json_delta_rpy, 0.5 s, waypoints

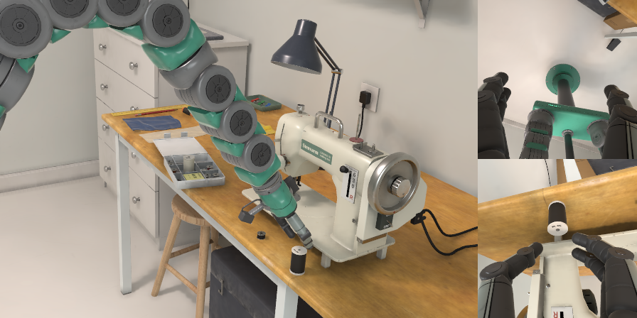R 705 -442 87, 49 -22 -84, 41 91 0, 39, tips 0 -29 145, 12 28 147, -12 28 147. L 504 200 467, 0 0 -100, 16 -99 0, 126, tips 0 75 145, 12 -74 147, -12 -74 147. Camera -134 -1046 672, 67 63 -38, 70 -71 5

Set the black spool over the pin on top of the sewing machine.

{"right": {"position": {"x": -1.6, "y": 1.2, "z": -41.1}, "thumb": {"thumb_x": 0.0, "thumb_y": -0.1, "thumb_z": 0.0}, "index": {"index_x": 0.0, "index_y": -0.4, "index_z": -0.1}, "middle": {"middle_x": 0.0, "middle_y": -0.3, "middle_z": -0.1}}, "left": {"position": {"x": -0.1, "y": 0.0, "z": 0.0}}}
